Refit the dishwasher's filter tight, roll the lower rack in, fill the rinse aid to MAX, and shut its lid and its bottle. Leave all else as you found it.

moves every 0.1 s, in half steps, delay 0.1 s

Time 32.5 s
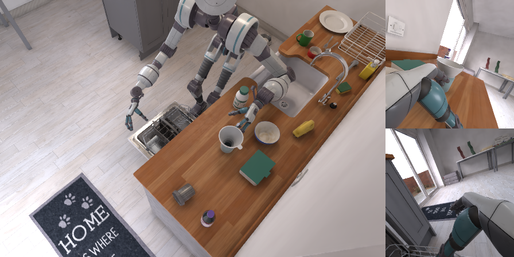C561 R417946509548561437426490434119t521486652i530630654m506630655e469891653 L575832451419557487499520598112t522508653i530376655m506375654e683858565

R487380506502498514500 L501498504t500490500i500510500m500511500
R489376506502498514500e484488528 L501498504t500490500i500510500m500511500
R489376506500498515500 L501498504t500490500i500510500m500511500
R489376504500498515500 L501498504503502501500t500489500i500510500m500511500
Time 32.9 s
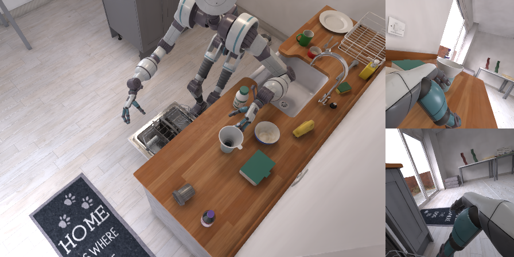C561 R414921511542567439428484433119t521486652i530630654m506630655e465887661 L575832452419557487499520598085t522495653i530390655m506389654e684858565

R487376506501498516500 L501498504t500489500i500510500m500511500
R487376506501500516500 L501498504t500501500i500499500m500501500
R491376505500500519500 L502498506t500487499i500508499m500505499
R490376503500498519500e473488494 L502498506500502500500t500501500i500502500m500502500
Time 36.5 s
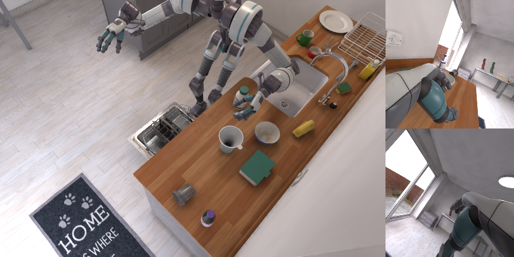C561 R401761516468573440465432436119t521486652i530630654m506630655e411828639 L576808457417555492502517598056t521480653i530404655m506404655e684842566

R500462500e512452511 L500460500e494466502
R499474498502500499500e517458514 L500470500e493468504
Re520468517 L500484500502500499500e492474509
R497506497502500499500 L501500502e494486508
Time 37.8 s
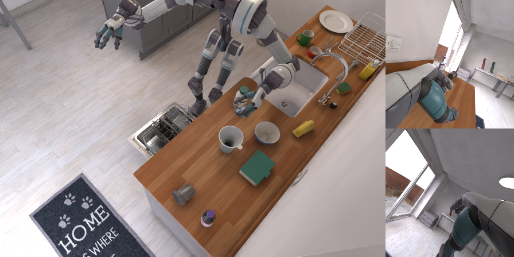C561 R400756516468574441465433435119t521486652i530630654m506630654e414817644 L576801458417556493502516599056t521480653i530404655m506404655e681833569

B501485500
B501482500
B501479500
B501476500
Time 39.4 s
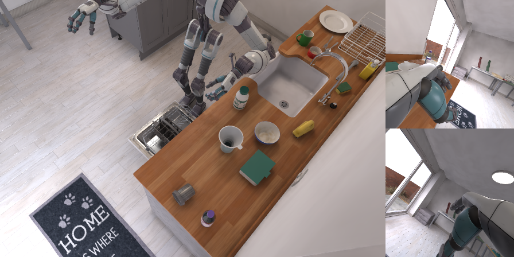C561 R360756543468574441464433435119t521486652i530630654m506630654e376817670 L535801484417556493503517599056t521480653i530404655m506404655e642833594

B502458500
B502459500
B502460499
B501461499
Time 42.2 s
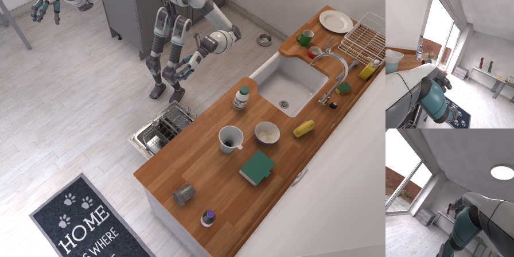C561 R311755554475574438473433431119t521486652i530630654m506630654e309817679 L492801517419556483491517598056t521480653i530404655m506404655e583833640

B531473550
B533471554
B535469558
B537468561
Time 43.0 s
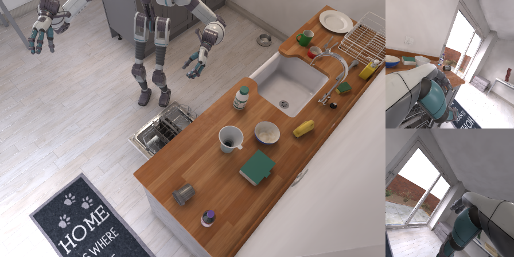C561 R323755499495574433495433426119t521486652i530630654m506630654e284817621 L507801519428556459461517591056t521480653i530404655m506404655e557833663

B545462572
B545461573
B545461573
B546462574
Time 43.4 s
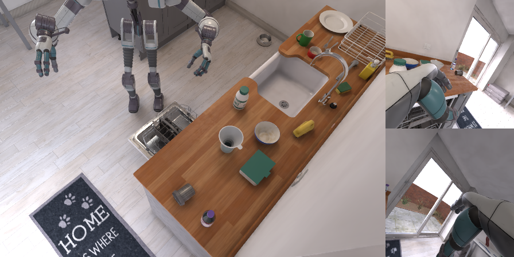C561 R340756466509574434510433426119t521486652i530630654m506630654e277817577 L516801523438556445443517581056t521480653i530404655m506404655e536833675

B545462573
B545462572
B544462571
B543463570
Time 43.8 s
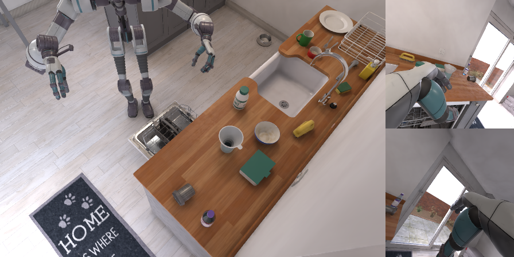C561 R364756436523574437526433430119t521486652i530630654m506630654e279817531 L524801529451556433428517567056t521480653i530404655m506404655e511833681

B541464568
B540466565
B538467562
B536469559
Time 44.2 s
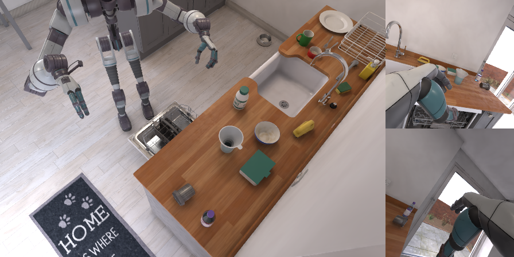C561 R391756413535574443539433437119t521486652i530630654m506630654e289817490 L530801536465556425416517551056t521480653i530404655m506404655e488833683

B534470556
R501498502500500500500 B532472552
B529474547
R501500502 B526477542
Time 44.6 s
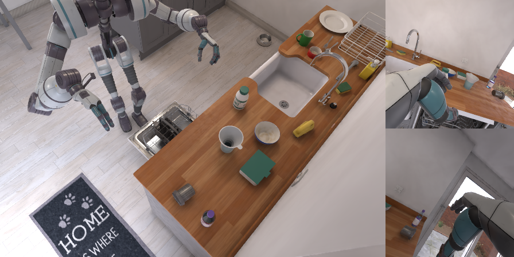C561 R418756398544574449549433444119t521486652i530630654m506630654e305817458 L534801542478556420409517537056t521480653i530404655m506404655e469833680

B523480538
B520482534
B516485528
B513487523
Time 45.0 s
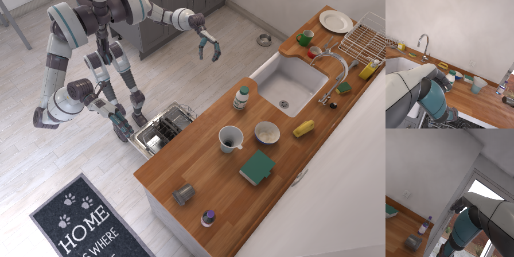C561 R437756391549574455555433450119t521486652i530630654m506630654e318817437 L537801547487556418405517526056t521480653i530404655m506404655e456833677

B510490517
B507493512
hold
hold
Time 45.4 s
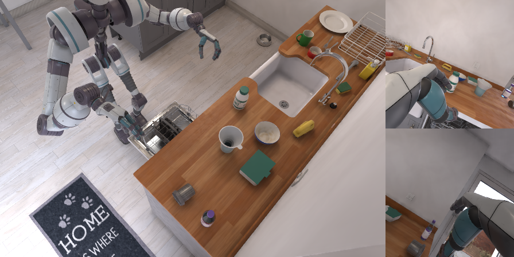C561 R446756388551574457557433453119t521486652i530630654m506630654e325817428 L537801549491556417404517521056t521480653i530404655m506404655e450833675

hold
hold
hold
hold
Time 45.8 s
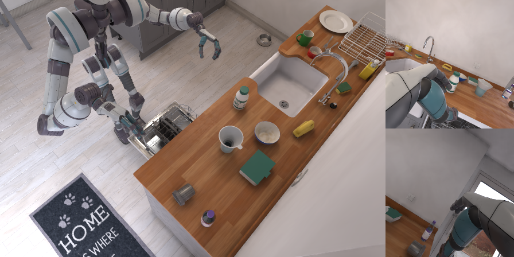C561 R447755389552574457557433453119t521486652i530630654m506630654e325817428 L538801550491556417404517521056t521480653i530404655m506404655e450833675

hold
hold
hold
R500502500 L500502500
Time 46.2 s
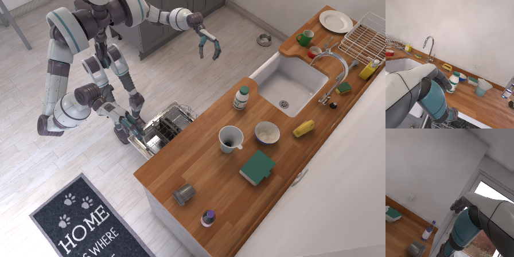C561 R447756388552574457557433453119t521486652i530630654m506630654e325817428 L538801550491556417404517521056t521480653i530404655m506404655e450833675

R501516497e500512500 L500514500e498506501
R503536497503500501500e503530495 L500530500503500501500e497516503
R503552497e506546492 L500546500e497530505
R502552499e505554490 L500550500e495536504
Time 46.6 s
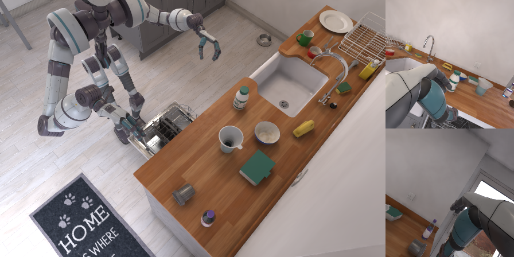C561 R447760388551575458558434452119t521486652i530630654m506630654e325820428 L537805550491557418404516521056t521480653i530404655m506404655e449835675

R500556500500500500500e500558494 L500558500e491540505
R498546501e501552491 L498550501e495540504
R498542501e503548491 L498544501e497540503
R498540501e505546490 L500538500e501538502
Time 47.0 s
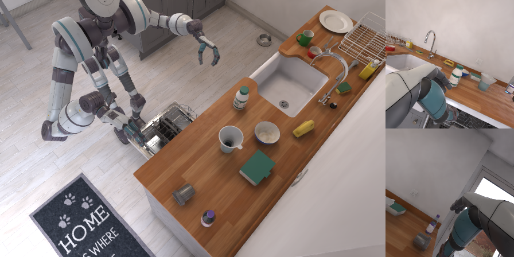C561 R447771388551575458558434452119t521486652i530630654m506630654e325831426 L537816550491557418404516521056t521480653i530404655m506404655e448843676

R500540500e503546491 L502540499e501538502
R500538500e504544492 L500540500e499538503
R500536500e504542492 L500540500e499536503
R498536501e502540493 L500538500e499536503
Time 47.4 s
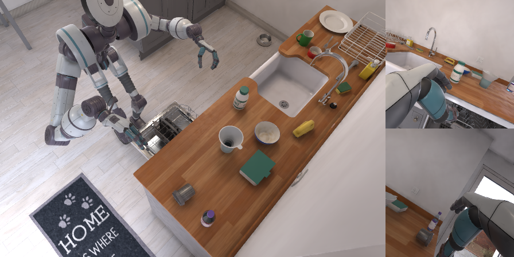C561 R447780388551575458558434452119t521486652i530630654m506630654e326841424 L537824550491557418404516521056t521480653i530404655m506404655e448850677

R498536501497500499500e500540494 L500536500e499536503
R500536500e500542494 L500538500498500501500e499536503
R501530502e505536490 L500532500e501536502
R499518503e506526487 L500520500499500498500e504530501
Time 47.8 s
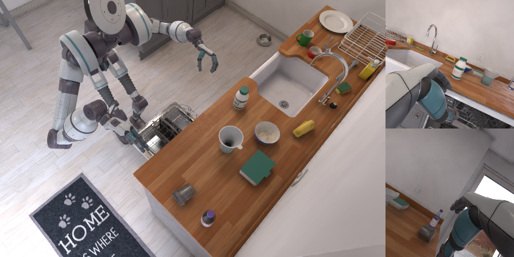C561 R447787388551575458558433453119t521486652i530630654m506630654e326849423 L537832550491556418404516521056t521480653i530404655m506404655e448858677

L502506499499500498500e504514501
Le503502501
R500500500
L498504501
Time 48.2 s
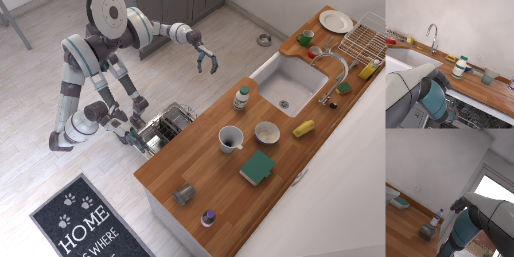C561 R447789388552574457557433453119t521486652i530630654m506630654e327852421 L538834550492556417404517521056t521480653i530404655m506404655e449861677

hold
R505504496t500502501i500498501m500498500
R527512485504504505500t500501500i500497501m500499500
R554522470507508510500t500514504i500491503m500495501
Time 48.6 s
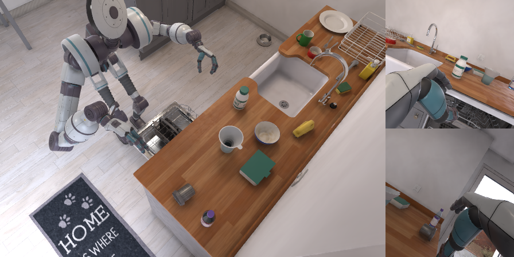C561 R447790388551574457558433453119t521487652i530629654m506630654e327852421 L537835550491556417404517521056t521480653i530404655m506404655e448861677

R582534455514510517500t500503501i500498501m500498500
R600544445517512520500t500506501i500498500
R609546440517514522500t500518502i500490502m500495500
R608546438517514522500t501533503i499481503m500490501
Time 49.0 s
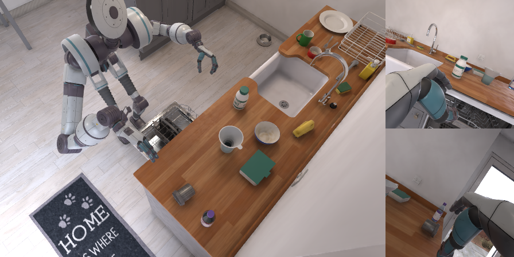C561 R461796380541583462560444443111t521494654i530623656m506627655e344849416 L537835550492556418404516521056t521480653i530404655m506404655e448861677

R608546438517514522500t500492499i500508498m500499500 L500500500
R608548438517514522500t500480497
R608548438515514520500m500505499
R606548439514514519500
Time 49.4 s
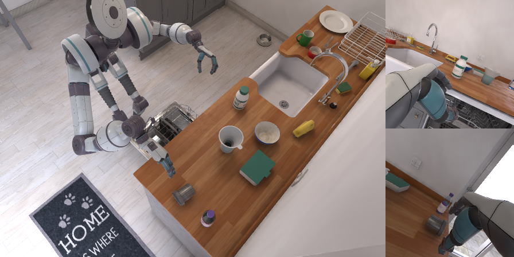C561 R483807367523593471562463431102t521499655i530619657m506623655e369842413 L537835550492556418404516521056t521480653i530404655m506404655e448861677

R599546443512512517500
R587540451509510514500
R562528465505506509500
R535516478501504504500
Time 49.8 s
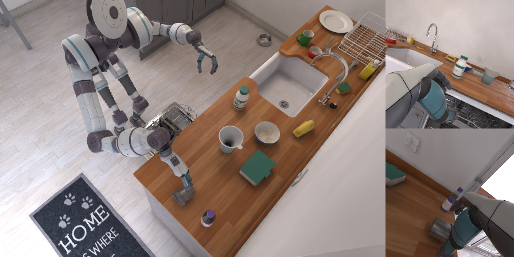C561 R502816356508598480559479422114t521491653i530625655m506625654e391832415 L538835550491556418404516521056t521480653i530404655m506404655e448861677

R513506489
hold
hold
R500502500500500500500
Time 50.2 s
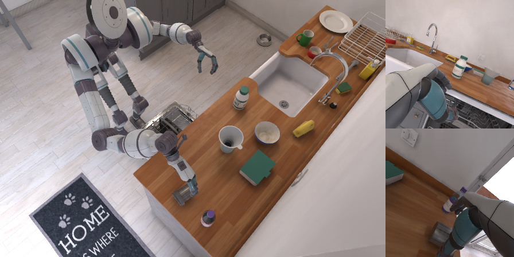C561 R507818353506598481558481421114t521491653i530625655m506625654e396830416 L537835550491556418404516521056t521480653i530404655m506404655e448862677

hold
R499504498t500501500m500498500e494498495
R500520494500498500500t500504500i500498500m500495500e489506497
R499540490t500504500m500495500
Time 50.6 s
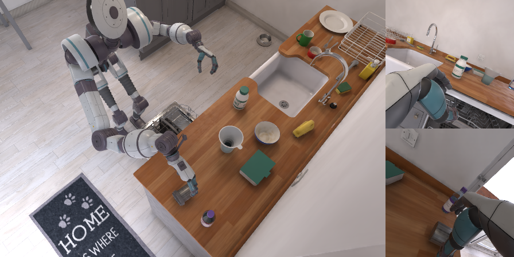C561 R507819353506598480558481421114t521491653i530625655m506625654e396830415 L538835550491556418404516521056t521480653i530404655m506404655e448862677

R500558487500496500500t500504500i500498499m500495500
R501564485t500504500i500497499m500495500
R502560487t500504500i500496500m500495500
R503550491t500504500i500495500m500495500
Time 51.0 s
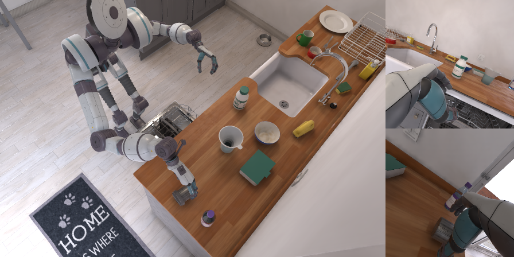C561 R507829350506598480560481422103t522497653i530621655m506618654e393834416 L537835550491556418404516521056t521480653i530404655m506404655e448862677

R502538493t500504500i500495500m500495500
R501528496t500504500i500495500m500495500
R501514496t500504500i500495500m500495500
Rt500504500i500495500m500495500
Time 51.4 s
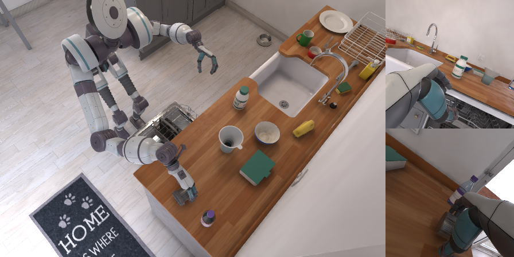C561 R507838349506598481560481422091t522502654i530615655m506612654e392838418 L537835550491556418404516521056t521480653i530404655m506404655e448862677

Rt500503500i500495500m500495500
Rt500503500i500495500m500495500
Rt500504500i500495500m500495500
Ri500495500m500495500
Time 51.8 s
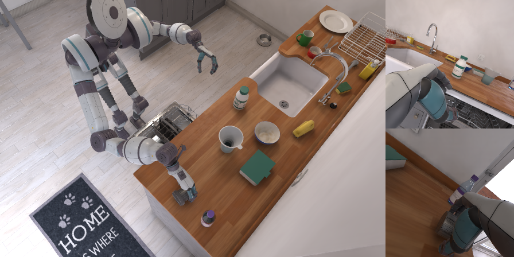C561 R508838348506598480560481422081t522506654i530609655m506606654e392838418 L537835550491556418404516521056t521480653i530404655m506404655e448862677

Rt500504500i500495500m500495500
Rt500504500i500495500m500495500
Rt500504500i500495500m500499500
Rt500504500i500495500m500501500
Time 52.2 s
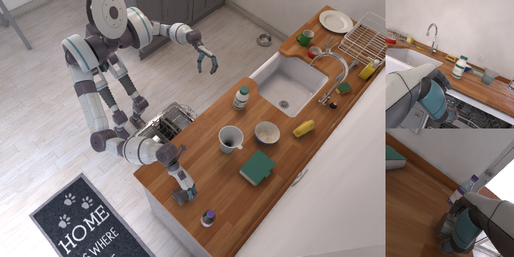C561 R508838348506598480560481422070t522511654i529602655m506600654e392838418 L537835550491556418404516521056t521480653i530404655m506404655e448862677

Rt500504500i500495500
Rt500504500i500495500
Ri500498500m500499500
Rt500510499i500494499m500496499
Rt501517498i500490499m500494499
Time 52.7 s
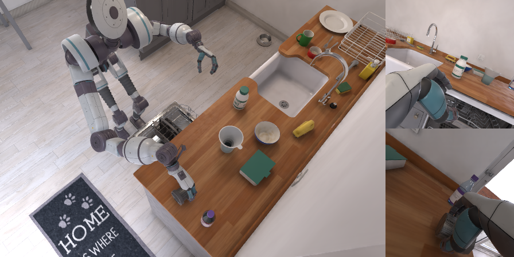C561 R508838348506598480560481422065t522514653i529598655m506600654e392838418 L537835550491556418404516521056t521480653i530404655m506404655e448862677

Rt501517498i500489498m500494499
Rt501518498i500487498m500492499
hold
Rm500493499
Rt501518498
R501496502 Lt500502500i500498500m500498500
R501484502 Lt500505500i500495500m500495500
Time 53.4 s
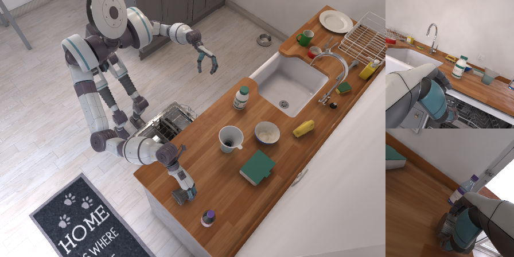C561 R508838348506598480560481422062t522515653i530597654m506599654e392838418 L537835550491556418404516521056t521480653i530404655m506404655e448862677

R501468502 Lt500508500i500491500m500492500
R499444503 Lt500510500i500490500m500490500
R499434509498498501500e506468487 Lt500511500i500489500m500489500
R503454535490492501500e493490492 Lt501512500i500489500m500489500
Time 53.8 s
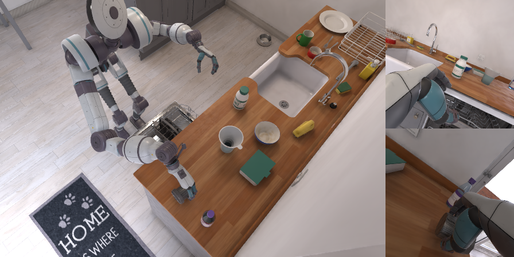C561 R508832349506598480560481422062t522515653i530597654m506599654e393835417 L537835550491556418404516521071t521488653i530396655m506396655e448862677

R510484566479484500500 Lt501512500i500489500m500489500
R515506600469476501500 Lt500511500i500489500m500489500
R517506620461470502500 Lt500511500i500490500m500489500
R517508633457466503500 Lt500510499i500491499m500489500
